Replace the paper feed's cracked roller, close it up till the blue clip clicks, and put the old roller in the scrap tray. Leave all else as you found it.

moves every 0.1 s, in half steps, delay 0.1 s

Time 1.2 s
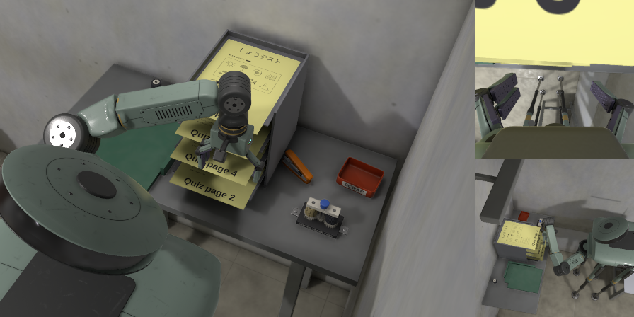C549 R509749462500600500593500464120e423718455

hold
R500494500
R500482500e500482500
R500466500e500464500
R500452500e500454500
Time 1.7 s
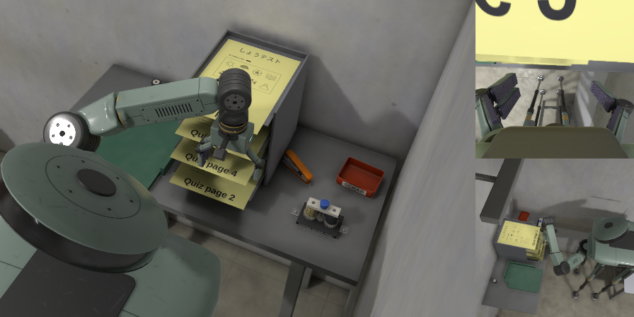C549 R509746462500600500593500464120e423716455

R500448500e502454499
R500452500e502456499
R500458500e500458500
R500458500e500458500
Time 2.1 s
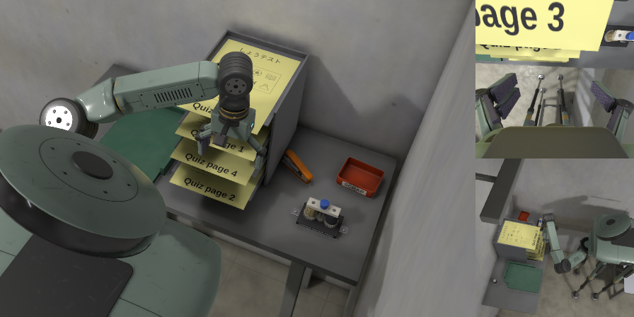C549 R509736462500600500593500464120e424706455

R500466500e498462501
R500480500e496472501
hold
hold
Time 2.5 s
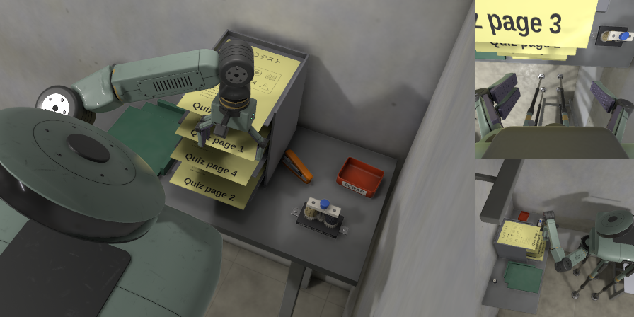C549 R509730462500600500593500464120e423698455

hold
hold
R497500499500500500460
R487502499500496500460
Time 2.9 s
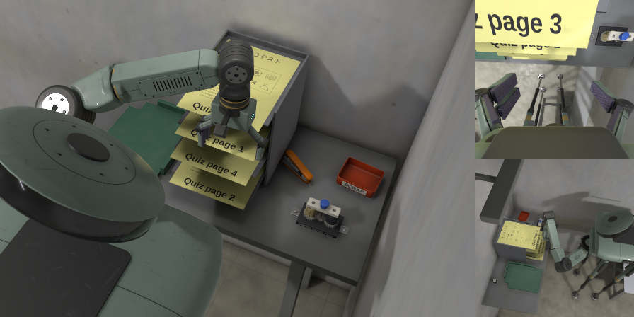C549 R509730462500600500593500464120e423698455

R471504498500490500460
R447506496500482500460
R425510494500474500460
R405514493500468500460
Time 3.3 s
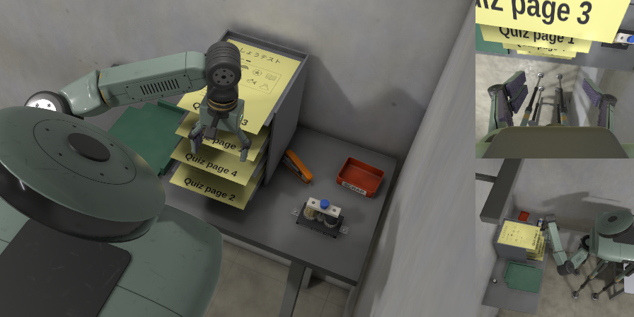C549 R500731461500600500596500474094e417700452

R398514491500466500460e413524433
R394514491498464501464e416526425
R394514491498464501500e421524416
R395514493499464503500e428506395
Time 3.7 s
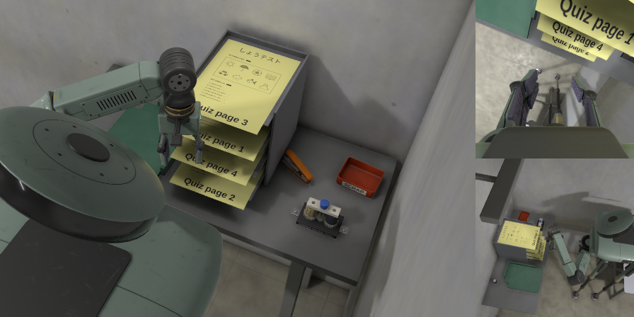C549 R478734459501600500600499499057e399706438

R395516493499464503500e437504389
R403514492501468502500e450502391
R414512494501472502500e466496399
R436508494499478503500e479496427
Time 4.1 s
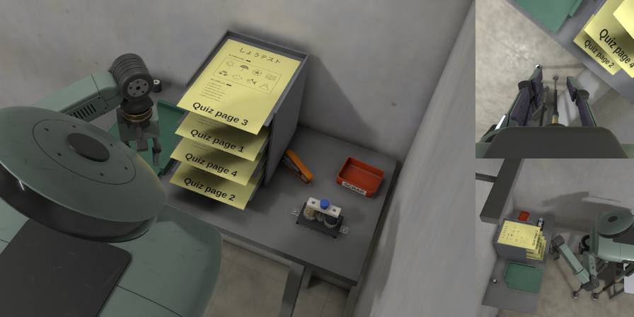C549 R456738458500600501597499524044e385708415

R461504498498486501500e488504464
R483502500
hold
hold
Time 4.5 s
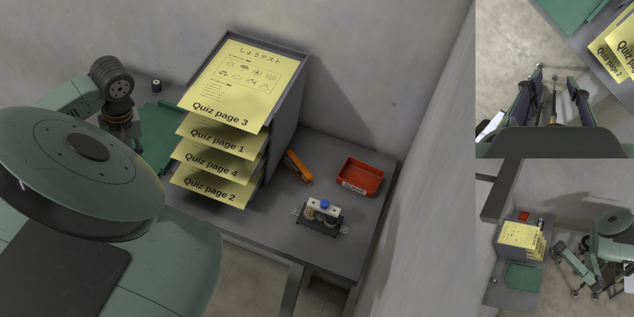C549 R449739457500600500594500533044e382708404

hold
hold
hold
B501500495
B502499486
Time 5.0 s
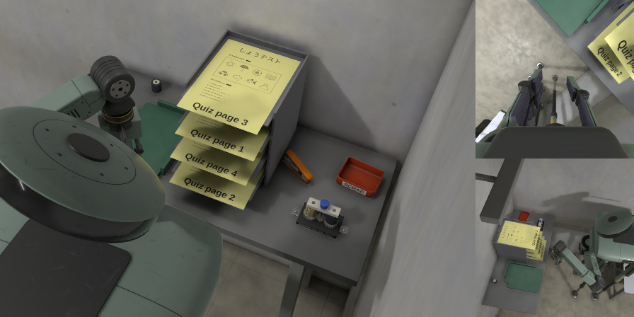C549 R449739457500600500595500533044e382708405

B503498475
B504497465
B505496457
B506495448
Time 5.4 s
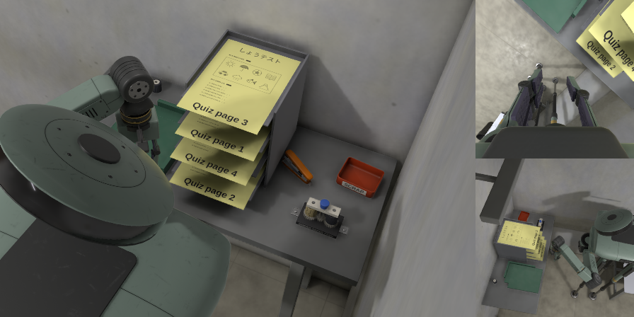C549 R460739457500600500597500525044e388708409

B507494440
B508494434
B508494429
B509493424
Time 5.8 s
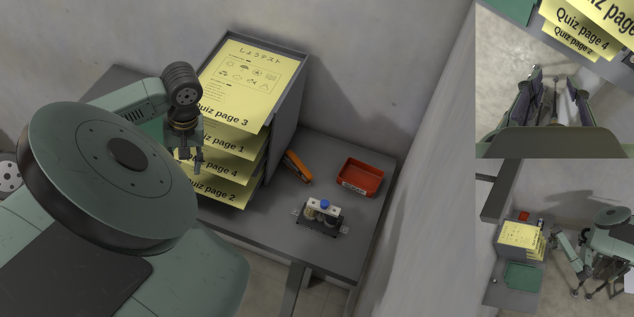C549 R486739454500600500600500506044e405708420

B509493424
B509493421
B509493423
B509493422
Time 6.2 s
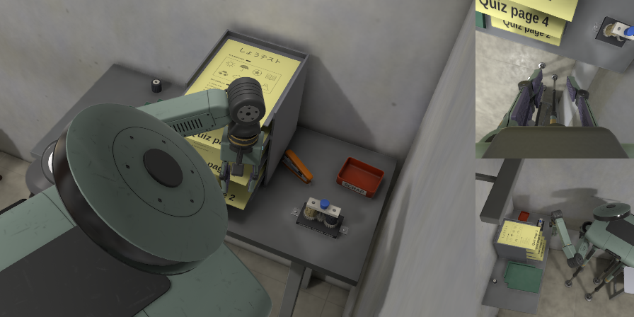C549 R517739443500600500599500483044e430708429

B509493427
B508493432
B507494438
B506495443
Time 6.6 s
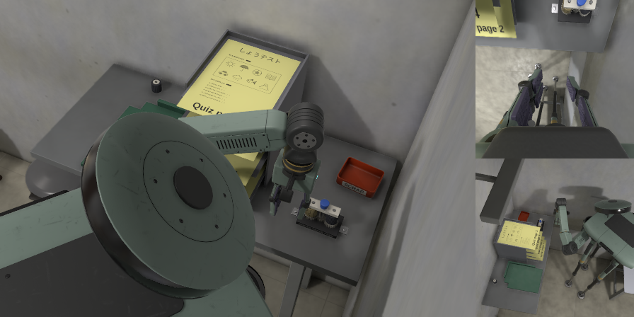C549 R543739427500600500593500462044e456708431

B506496451
B505497460
B504497468
B503498479
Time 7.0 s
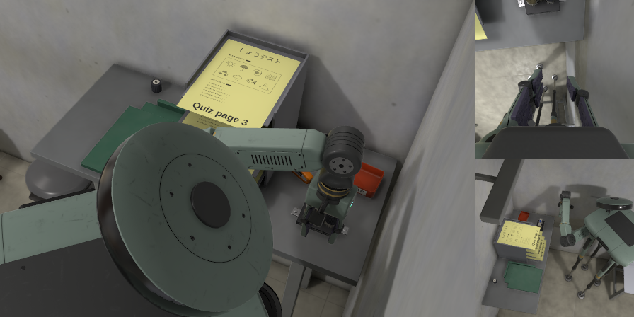C549 R558739414500600500587500450044e473708430

B501499489
hold
hold
hold
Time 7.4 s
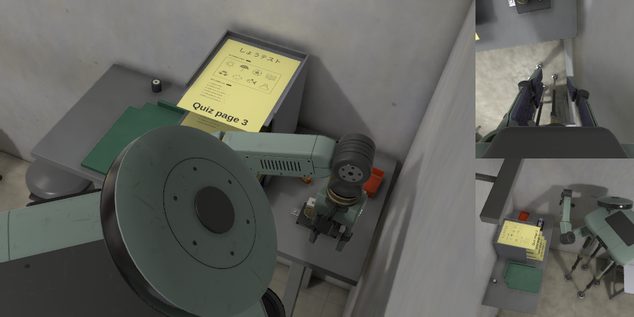C549 R560739411500600500585500447044e478708429

hold
R501502504500496500500
R502504510500490500500
R503506518500482500500
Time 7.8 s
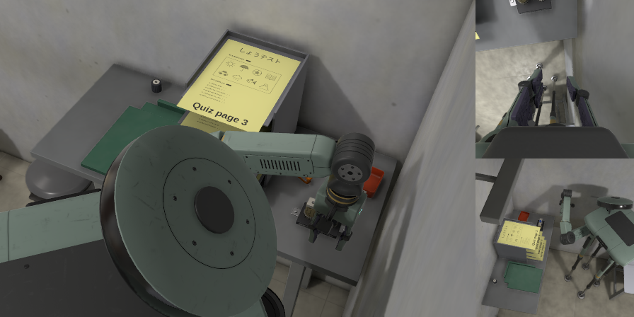C549 R560739411500600500586500449044e477708429

R504508526500474500500
R504510533500468500500
R505510537500464500500
R505512537500464500500
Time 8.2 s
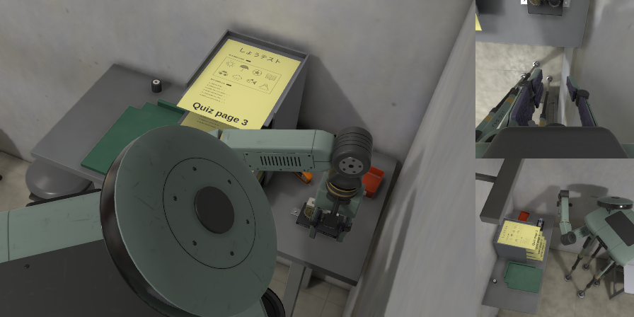C549 R561741417500600499595500468044e476707428

R505512537502464499500e494486489
R505510537502464499500
R505510537500464500500e500500500
R505512537500464500500e506504504
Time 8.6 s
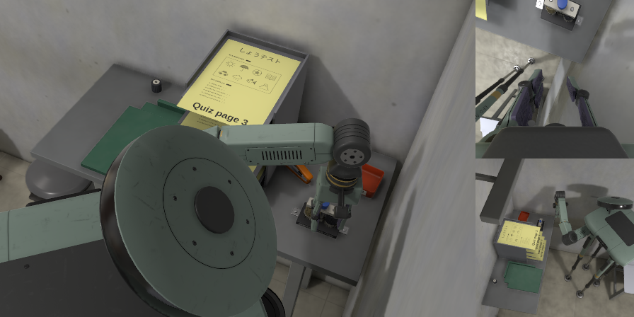C549 R562743425500600500600500495044e475705427

R507514536502464499500e503502503
R507512536502464499500e504506505
R505510537500464500500e507506506
R505510537500464500500
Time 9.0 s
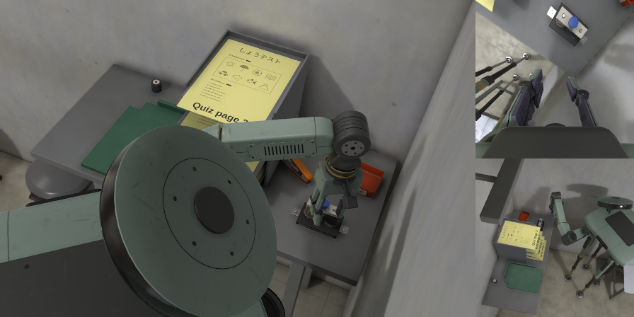C549 R564746433500600499598500522044e476706428

R507512536502464499500
R506512534502464499500
R505512537500464500500e507508508
R505512537500464500500e510524515
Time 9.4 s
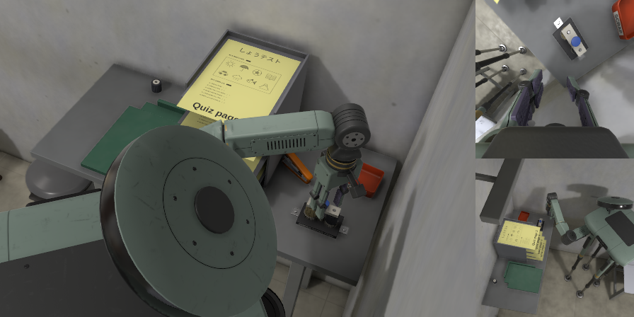C549 R565748441500600500588500547044e477705428

R505512537500464500500e511518513
R505512537502464499500
R507512536502464499500
R507512536500464500500
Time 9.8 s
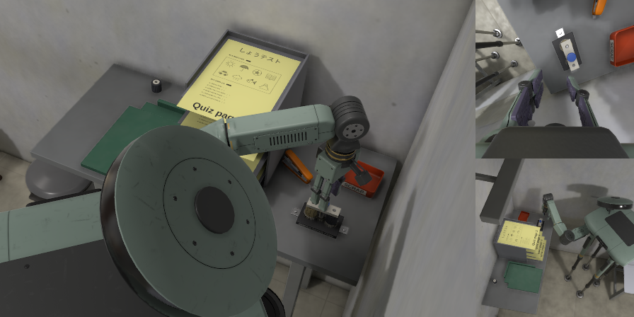C549 R566751449500600500572500569044e479708430

R505512537500464500500
R504514533502464499500
R504518528502466499500
R505530524500472500500
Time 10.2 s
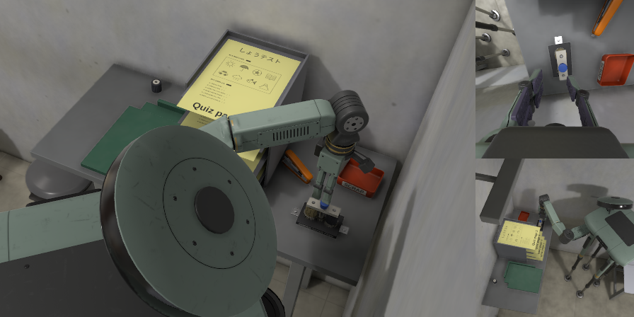C549 R567754456500600500551500586044e481708431

R504542522500480500500
R504538516
R500528506
R498516501
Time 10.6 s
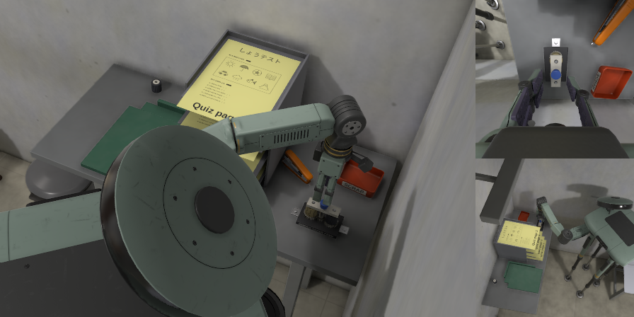C549 R568762460500600499540500592044e482710432

R500508500
hold
hold
hold
hold
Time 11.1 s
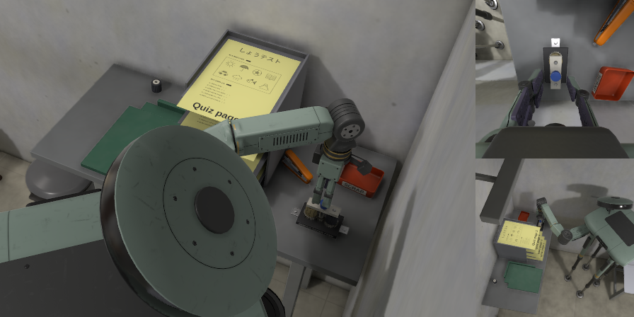C549 R568763460500600500540500592044e482711433

hold
R503510501501498502500
R506520500
R508536499
R506544500
R504538500
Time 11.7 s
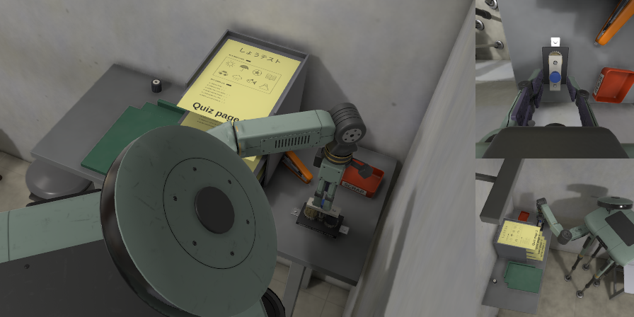C549 R569767460499600500539500592044e483713434

R500526500
R500512500
R500504500
hold
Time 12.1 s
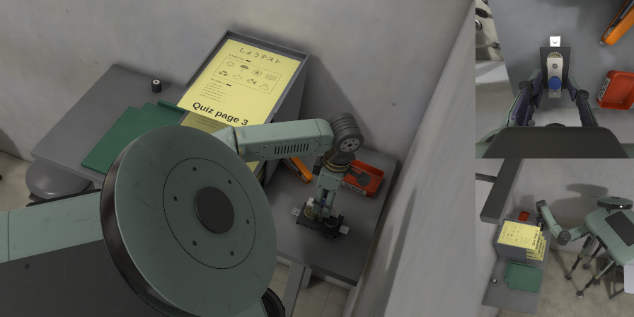C549 R569774460499600500540500592044e483715435

R500500500500500500460
R500500500500500500460
R500500500500500500460
R500500500500500500460
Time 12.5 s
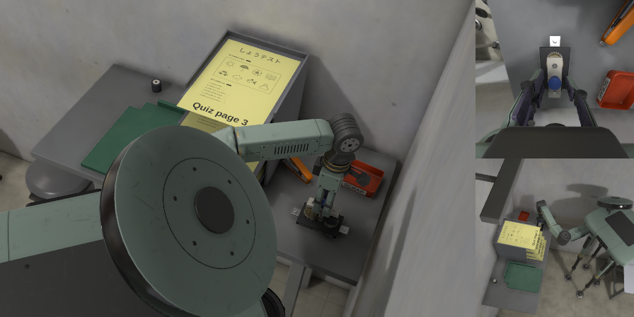C549 R569774460499600500540500592036e483715435

hold
hold
hold
hold
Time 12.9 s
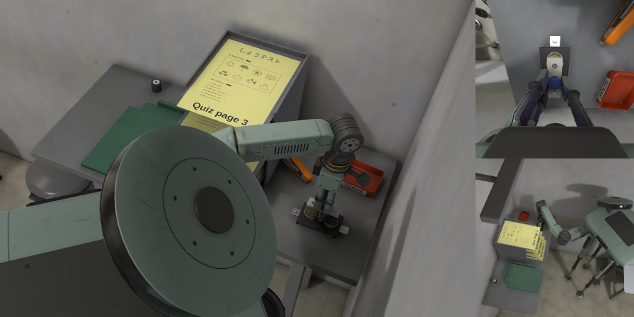C549 R569774460499600500540500592022e483715435

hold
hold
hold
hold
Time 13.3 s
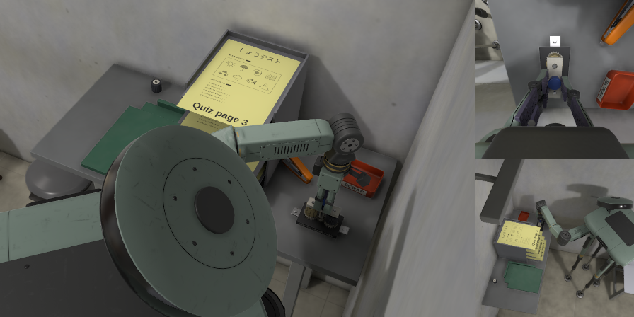C549 R569774460499600500540500592021e483715435

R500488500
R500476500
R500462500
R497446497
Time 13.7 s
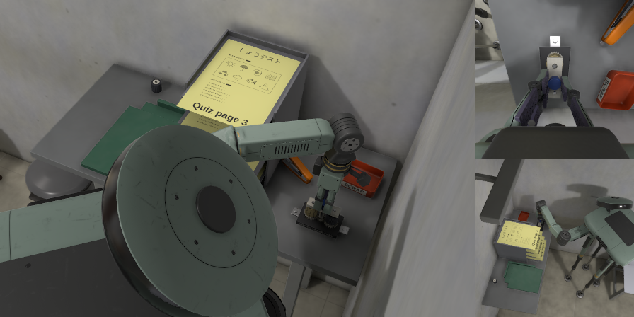C549 R569772460499600500540500592021e483715434

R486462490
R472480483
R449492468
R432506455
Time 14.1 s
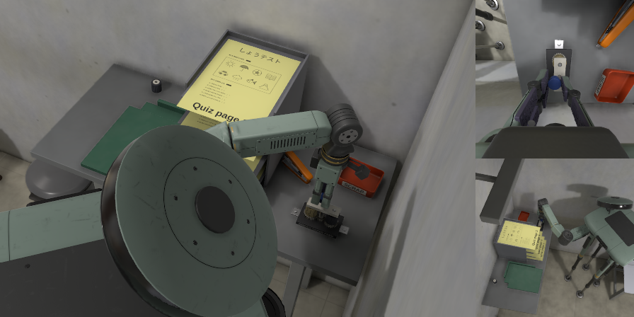C549 R565765457500600500540500592023e480711432

R426530451
R435550458
R458572473
R482584487
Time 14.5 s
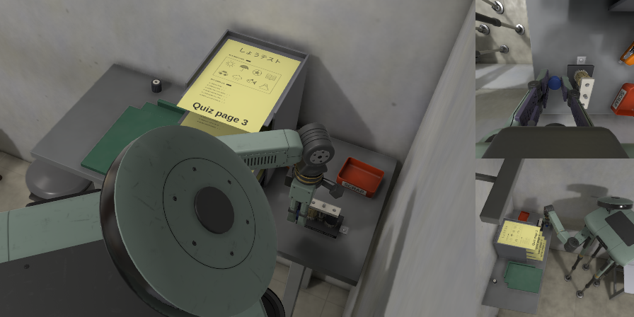C549 R551772448500600501539499592021e465714424

R495580493
R499564498
R498544501
R500530500
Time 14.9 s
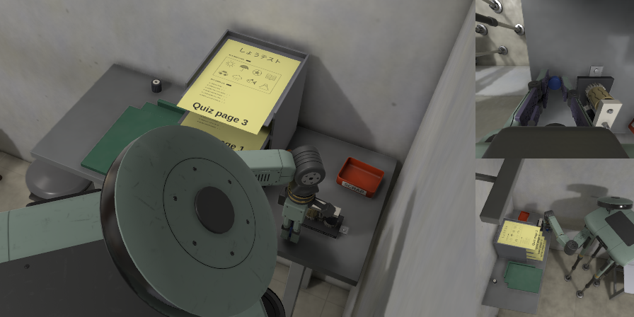C549 R549788447499600500539500592021e462721425

R500514500
hold
hold
R500502500500500500523
hold
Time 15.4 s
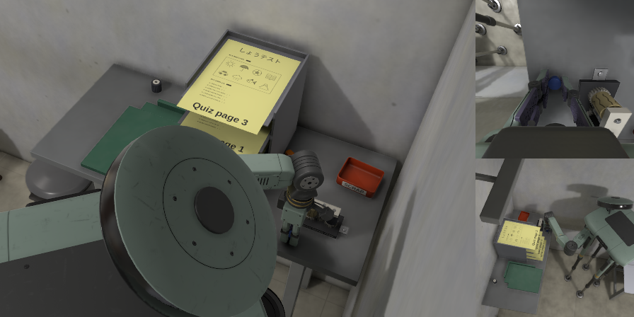C549 R549790447499600500539500592021e462723425

hold
hold
hold
hold
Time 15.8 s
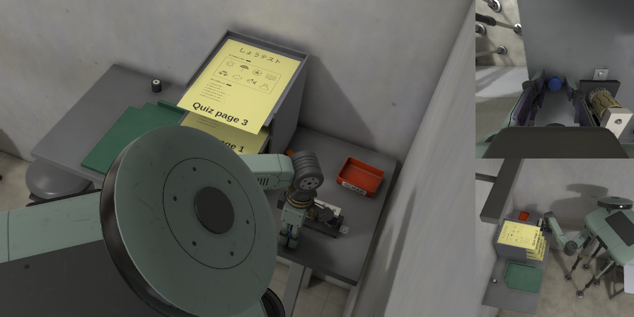C549 R549791447499600500539500592039e462723425

hold
hold
R500494500
R500482500
R501462502
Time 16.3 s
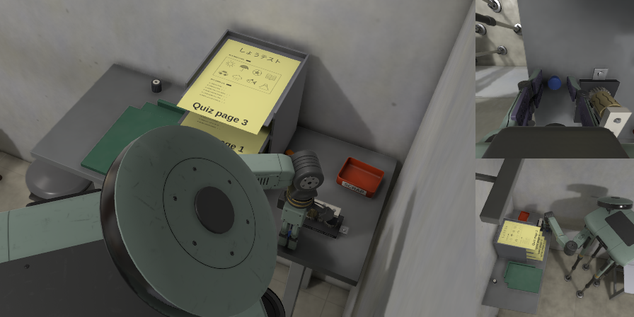C549 R549790447499600500539500592044e462723425

R500442500
R503426503
R512418508
R531430520
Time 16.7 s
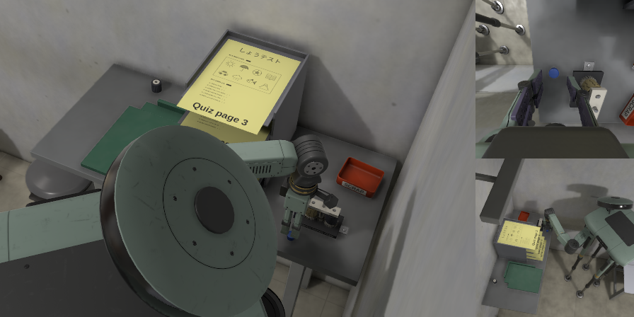C549 R550776447500600500539500592044e463717424

R557452538
R574478549
R579496549
R562514539
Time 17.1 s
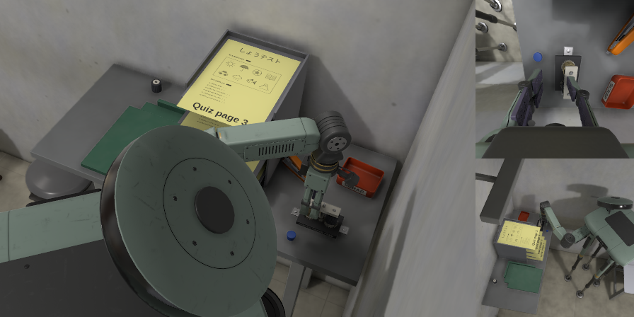C549 R562767456499600499540501592044e474712429

R534536523
R514544510
R503536503
R500522500
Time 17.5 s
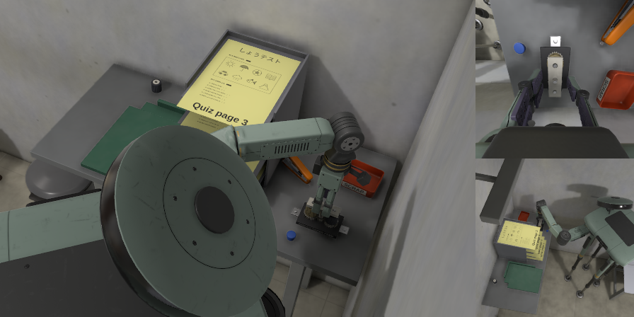C549 R569774460499600500539501592044e483715435

R500510500
hold
hold
R500500500500500500460
R500500500500500500460
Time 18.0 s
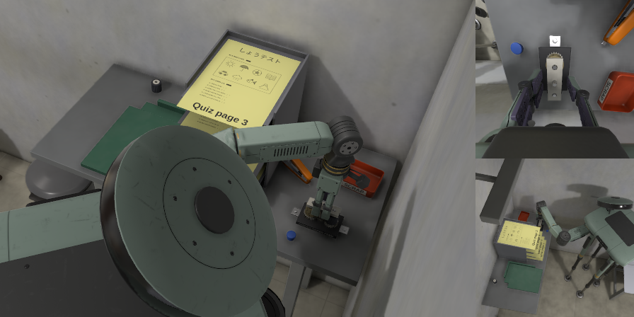C549 R569776460499600500539500592044e483717435

R500500500500500500460
R500500500500500500460
hold
hold
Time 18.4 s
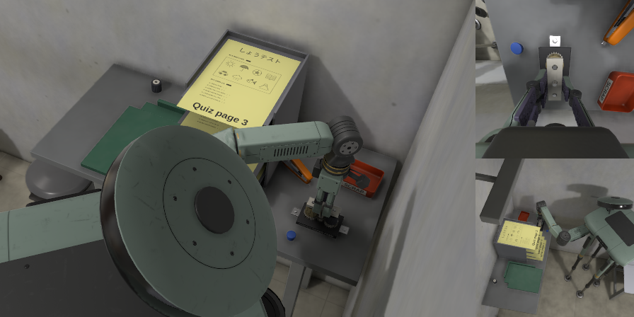C549 R569776460499600500539500592026e483717435

hold
hold
hold
hold
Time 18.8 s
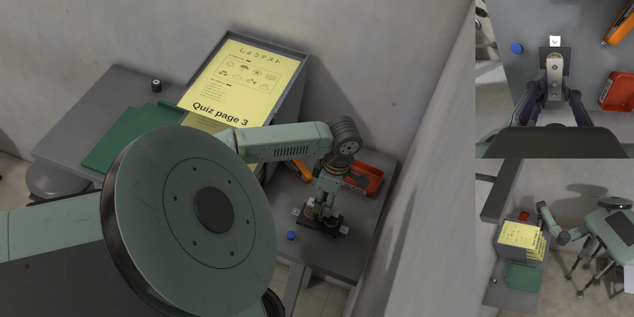C549 R569776460499600500539500592025e483717435

hold
hold
R500488500
R500474500
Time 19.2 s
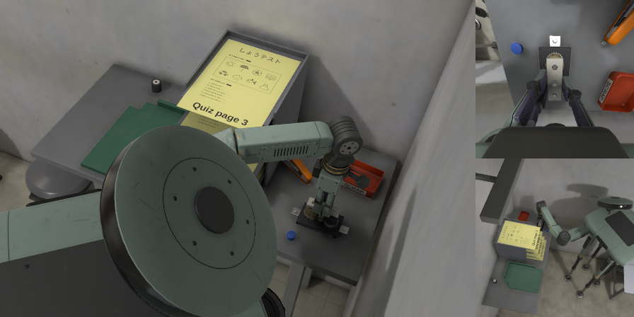C549 R569776460499600500539500592025e483717435

R499460498
R499456492
R495468470
R491486443
